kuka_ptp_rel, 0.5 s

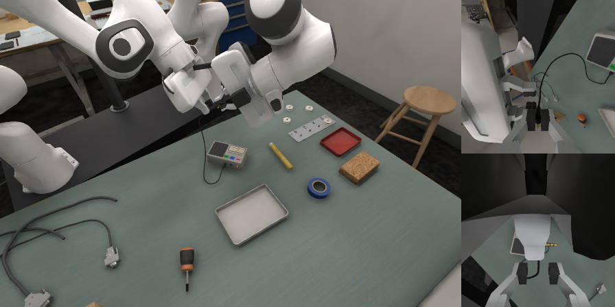R joints 30 3 18 130 -45 22 44, 460 89 1031, 52 20 -83, 62 -76 20, 26. L joints 14 10 -3 117 47 93 -61, 489 118 1038, -59 -62 -52, 52 20 -83, 7. Camera 887 -185 1399, -52 42 -75, 67 74 -5

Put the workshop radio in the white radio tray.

R: PTP_REL {A1 0.50, A2 -3.52, A3 0.56, A4 4.22, A5 8.26, A6 0.90, A7 -4.80}
R: GRIP(66.4)
L: PTP_REL {A1 -0.50, A2 5.49, A3 2.03, A4 -9.76, A5 -0.53, A6 -3.77, A7 -21.19}
L: GRIP(0.0)
